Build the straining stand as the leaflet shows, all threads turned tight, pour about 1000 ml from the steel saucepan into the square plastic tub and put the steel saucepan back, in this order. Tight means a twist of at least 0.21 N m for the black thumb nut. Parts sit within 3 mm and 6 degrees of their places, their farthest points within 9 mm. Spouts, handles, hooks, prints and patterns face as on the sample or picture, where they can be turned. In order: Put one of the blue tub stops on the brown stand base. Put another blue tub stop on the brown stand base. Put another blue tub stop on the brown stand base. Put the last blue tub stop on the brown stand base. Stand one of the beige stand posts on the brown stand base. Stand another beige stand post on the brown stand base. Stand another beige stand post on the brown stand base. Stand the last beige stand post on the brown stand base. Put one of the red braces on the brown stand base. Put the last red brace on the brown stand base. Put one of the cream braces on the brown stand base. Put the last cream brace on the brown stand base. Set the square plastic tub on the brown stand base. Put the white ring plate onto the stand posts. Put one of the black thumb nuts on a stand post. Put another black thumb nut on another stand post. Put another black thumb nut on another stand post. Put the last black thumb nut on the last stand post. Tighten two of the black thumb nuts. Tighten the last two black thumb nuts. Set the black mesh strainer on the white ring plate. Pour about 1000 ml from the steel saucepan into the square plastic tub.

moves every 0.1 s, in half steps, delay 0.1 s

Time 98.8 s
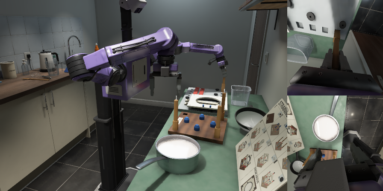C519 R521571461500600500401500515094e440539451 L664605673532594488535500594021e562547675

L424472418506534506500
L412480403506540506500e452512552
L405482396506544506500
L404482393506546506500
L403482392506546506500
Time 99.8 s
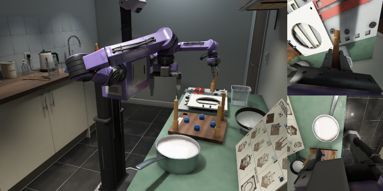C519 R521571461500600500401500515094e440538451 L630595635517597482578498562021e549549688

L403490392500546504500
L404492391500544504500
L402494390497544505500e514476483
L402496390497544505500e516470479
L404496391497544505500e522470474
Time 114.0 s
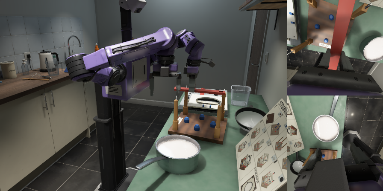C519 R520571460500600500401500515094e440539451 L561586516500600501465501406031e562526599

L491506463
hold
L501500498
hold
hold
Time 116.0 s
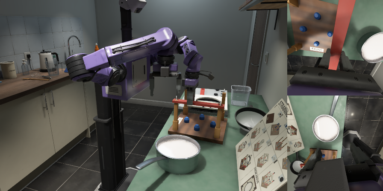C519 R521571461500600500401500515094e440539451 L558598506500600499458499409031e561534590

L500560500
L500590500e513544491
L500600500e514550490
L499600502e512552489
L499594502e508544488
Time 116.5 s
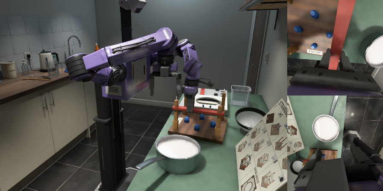C519 R520571461500600500401500515094e440539451 L558607506500600500458500409031e562540589

L499574502e505536492
L500552500e503526492
L500526500e502516497
L500512500
hold
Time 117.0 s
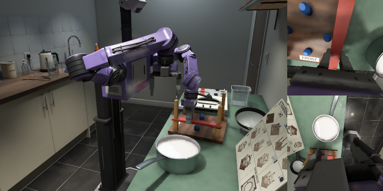C519 R521571461500600500401500515094e440539451 L558624506500600500458499409031e563547587

hold
L500502500501500498511
hold
L500500500
hold
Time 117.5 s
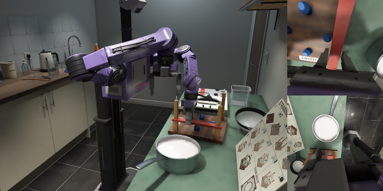C519 R520571461500600500401500515094e440539451 L558625506500600500458500409042e563547587

L502494501
L502468501
L502440504498498499500
L509426515498494499500
L519436534500488500500
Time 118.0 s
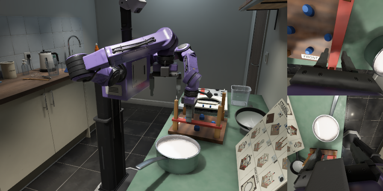C519 R521571461500600500401500515094e440539451 L558619507500600500458500409042e563545588

L537462564500478500500e530466564
L556486591502470501503
L568502613500462500500
L573508623502458501500
L574510629500456500500e536480618
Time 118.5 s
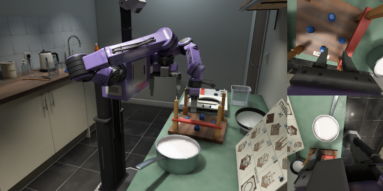C519 R521571461500600500401500515094e440539451 L567613522501600499475500403045e568537601

L570510631502456501500e529488621
L569512633502456501500
L565512635502456501500
L563514635502456501500
L554514637500456500500e496500621
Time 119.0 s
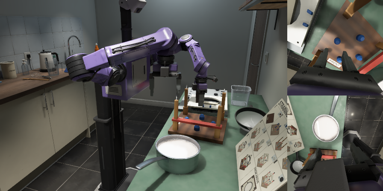C519 R520571461500600500401500515094e440539451 L580615546500600499503499400045e574534626

L551516640502456501500e489506624
L547516642502454501500e482512624
L544516642502454501500e474516621
L541518643502454501500e466522623
L541518643503454499500e459528619
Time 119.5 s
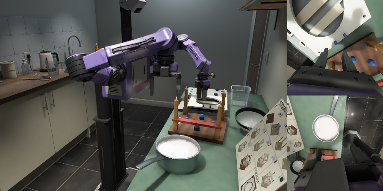C519 R521571461500600500401500515094e440539451 L591618577500600499537499407045e571535651

L541518643503454499500
L541518643503454499500
L540518642502454501500
L538518644502454501500
L538518644502454501500
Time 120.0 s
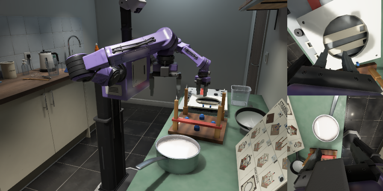C519 R520571461500600500401500515094e440539451 L599621605500600499565499424045e561542674

L538520644503454499500
L537522645503454499500
L537524645503454499500
L537524643502456501500
L534522629502458501500
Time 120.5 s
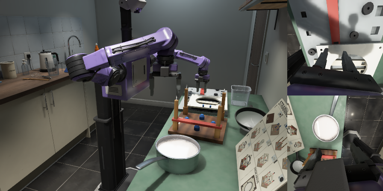C519 R520571461500600500401500515094e440539451 L607625634500600499586499448045e547557691

L528520611503464499500e461552520
L519514574503476499500
hold
hold
hold
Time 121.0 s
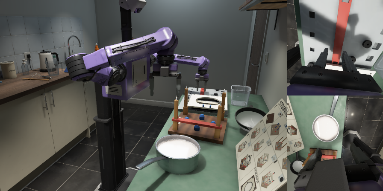C519 R520571461500600500401500515094e440539451 L611628652500600499594500466045e539568695

hold
hold
L508518498500494500500
L515534495500488500500
L516552494
L511556498
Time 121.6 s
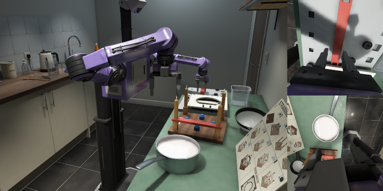C519 R520571461500600500401500515094e440539451 L611629652500600500594500467045e540566695

L504544498500498500500
L502524501
hold
hold
hold
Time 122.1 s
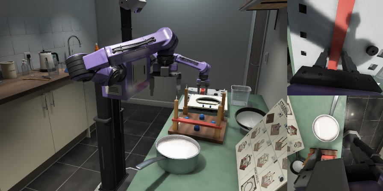C519 R520571461500600500401500515094e440539451 L613638651500600500596500471045e543563693

L500500500500500500460
L500500500500500500460
L498500499500500500469
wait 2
L500500500
hold
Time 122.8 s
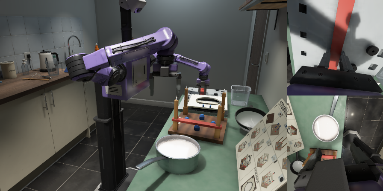C519 R520571461500600500401500515094e440539451 L613638651500600500596500471031e543563693

hold
L507498519
L511494538
L517484551
L515472550
L510450533500502500500
L502432511500508500500
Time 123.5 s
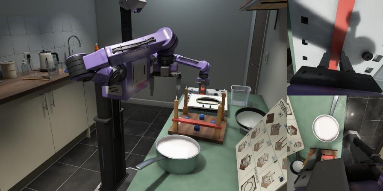C519 R521571461500600500401500515094e440539451 L615636658500600500596500471031e541566694

L490426472502520501500
L479432441502534501500
L470440417502544501500
L466446405500548500500
L464448401500550500500
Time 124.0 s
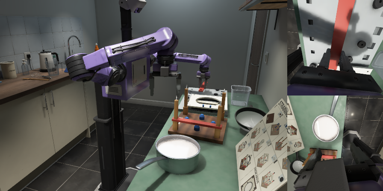C519 R520571461500600500401500515094e440539451 L613623652500600500590500456031e541565694

L463448398500550500500
L462448397500550500500
L462448397499550502500
L462450397499552502500
L463450395499552502500
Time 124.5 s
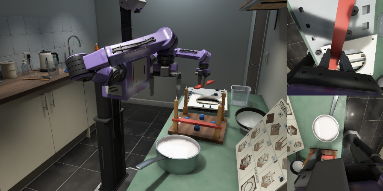C519 R520571461500600500401500515094e440538451 L606612632500600501569500428031e547556691

L463450395498550499500
L463450395498550499500
L463450395498550499500
L463450395499552502500
L463450395499552502500
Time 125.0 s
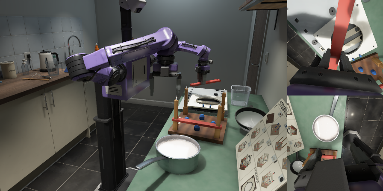C519 R521571461500600500401500515094e440538451 L599602610500600501539500408031e555542682

L462452392499550502500
L462454392498550499500e531452425
L462456390498550499500
L460460389498550499500
L459464386497550501500
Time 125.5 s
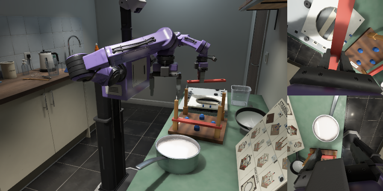C519 R521571461500600500401500515094e440538451 L592593591500600501507501400031e562530667

L458472380497550501500
L457482378497550501500e525480398
L459490383498546499500e523488398
L462498397500540500500
L473500431497526501500
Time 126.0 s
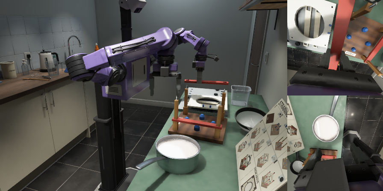C519 R520571461500600500401500515094e440538451 L582587565500600501468501405031e567524646

hold
hold
hold
L502500501500500500500
hold
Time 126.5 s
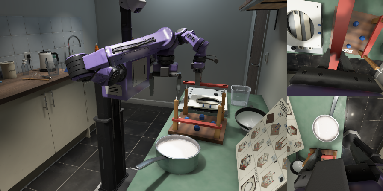C519 R520571461500600500401500515094e440538451 L579587556500600500458500409031e568523639

hold
L503510499
L504522500
L504536500
L503542499
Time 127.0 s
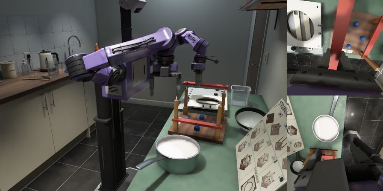C519 R520571461500600500401500515094e440538451 L579589556500600500458500409031e568524639

L501538498501500498500
L498530499
L498522499
L499518502
L500514500
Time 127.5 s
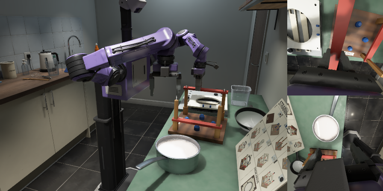C519 R521571461500600500401500515094e440538451 L580596555500600501458501409031e570526637

hold
hold
L500500500
hold
hold
L500528500
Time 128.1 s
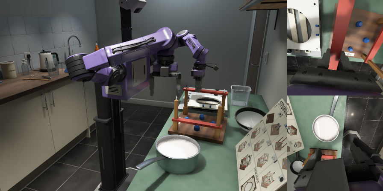C519 R520571461500600500401500515094e440538451 L580598555500600501458501409031e570527637

L500560500e515530495
L500590500e522544492
L502600501
L502598501
L499592502
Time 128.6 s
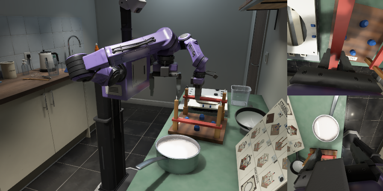C519 R521571461500600500401500515094e440539451 L580612555500600501458501409031e573533636

L499574502
L500552500
L500528500
L500512500
hold
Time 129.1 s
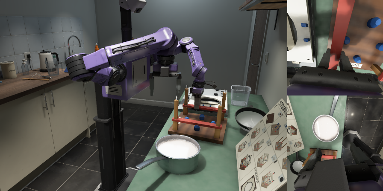C519 R521571461500600500401500515094e440539451 L580624556500600501458501409031e575538633

hold
R521510516500494500500 L500500500500500500511
R543520530500486500460 L500496500
R568532546500478500460 L500468500
R580538554500476500460 L502436504e491476518
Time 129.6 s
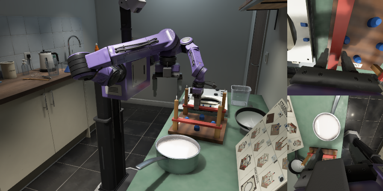C519 R524573463500600500401500511071e442537451 L580624555500600501458501409042e576539633

R577538554500476500488 L505412522500498500500
R564532548501480498500 L510404544500494500500
R543520533501486498500 L516408575500492500500
R521510519 L523414598500488500500
L526418614500488500500e460488617
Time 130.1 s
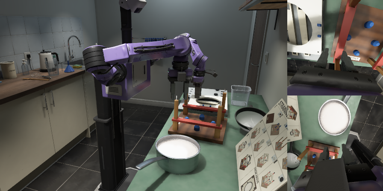C519 R537579472499600500400499497044e456532453 L582607563501600500460500408042e572532642

L529420621502486501500e456500619
L528420623502486501500
L529420621502486501500
L529420621502486501500
L529420621502486501500
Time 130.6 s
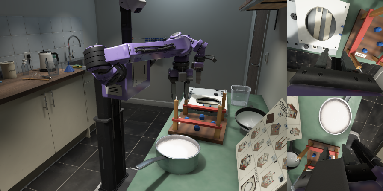C519 R538579473500600500400500496044e457531453 L587591587501600500469500405042e563532666

L528420623502488501500
L527422620502488501500
L527430610502488501500
L524442592502490501500
L516462560
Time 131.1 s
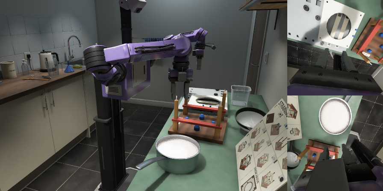C519 R538579473500600500400500496044e457531453 L593575611500600499478499402042e552537682

L508480531
L502494511503498499500
hold
L500500500
hold
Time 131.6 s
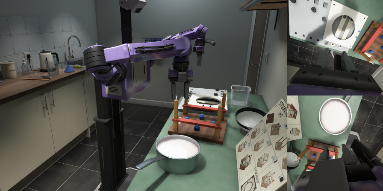C519 R538579473500600500400500496044e457531453 L594571617501600500480500402042e549538685

B496500504
B485500514
B468499530
R494496506 L491498506500500500500 B453498545
B443497555
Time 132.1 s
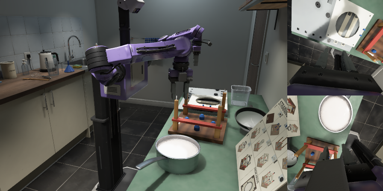C519 R538580479499600501400499491044e456531455 L587572625500600501485501401042e541538690

L488496511 B440497557
L496498502 B442497554
B451498546
B465499533
B483499516
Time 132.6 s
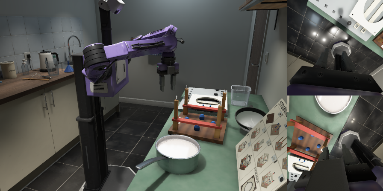C519 R527579505500600500404500473044e454531465 L548571658500600500503500400042e493538712

L510502495 B496500511
B501500520
L509504497 B501500540
B500500557
R493494507 B500500568
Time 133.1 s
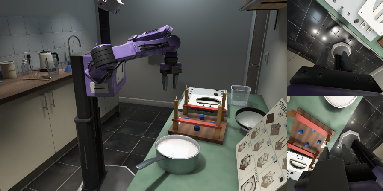C519 R534580512499600500406500465044e460531468 L542571667500600501512501401042e480538716

R496496507 L493498507 B500500573
B500500572
B500500566
B500500554
B500500539
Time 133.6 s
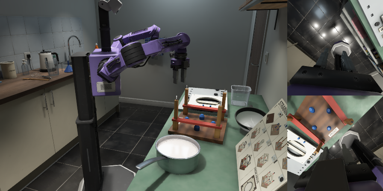C519 R549580540500600500417499444044e489531479 L520571692500600500535500406042e449538725

L498500499 B500500520
R499500497 L502500497
R500500493
hold
R499500497
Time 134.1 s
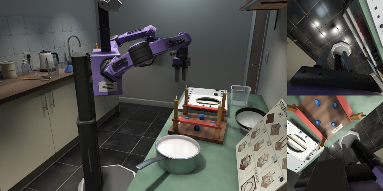C519 R552579546500600500420500439044e497531484 L515571697500600501540501408042e440538726

L499500502
hold
hold
hold
hold
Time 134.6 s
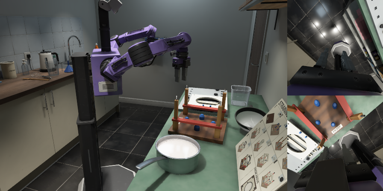C519 R551579546500600500420500439044e497532483 L515571697500600500540501408042e440538726

hold
hold
R499516528500494500500
R501532558500486500500
R503552588500478500500
R507564604500474500500
